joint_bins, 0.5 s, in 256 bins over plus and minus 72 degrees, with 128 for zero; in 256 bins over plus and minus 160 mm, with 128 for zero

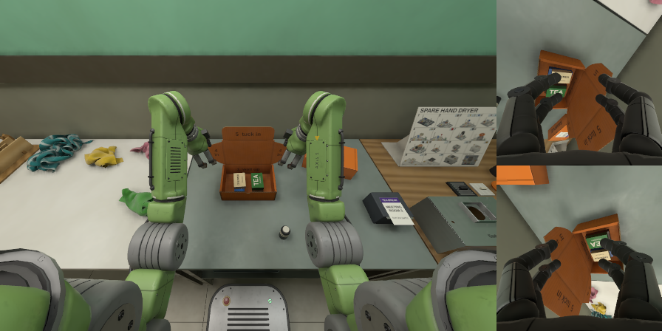R joints -3 -10 91 53 123 152 -39, 555 -149 241, 34 12 -93, -90 33 -28, 64, tips 18 -40 146, 18 40 147, -18 40 146, -18 -40 147. L joints -2 -12 97 48 128 146 -35, 555 155 242, 34 -12 -93, 90 33 28, 56, tips 19 36 146, 18 -36 146, -18 -36 147, -18 36 146. Torso joints 679. Base. Head 0 50. Camera 114 0 701, 64 0 -77, 0 -100 0

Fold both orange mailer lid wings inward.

130 175 114 79 127 134 108 103 128 133 128 128 123 128 128 124 128 128 133 128 128 179 110 80 126 135 108 93 128 124 128 128 132 128 128 133 128 128 124 128 128 128 128 128 128 128
